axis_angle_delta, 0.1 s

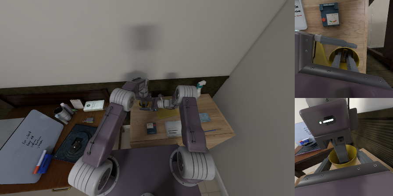R 525 -8 125, 29 90 -33, 95 -31 0, 82. L 522 -21 111, 0 0 -100, 30 95 0, 23. Camera 21 -8 802, 65 -5 -76, -9 -100 0

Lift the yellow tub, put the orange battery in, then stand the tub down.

right position: 0.0 0.0 0.0; gripper: 7.8
left position: 0.0 0.0 0.8
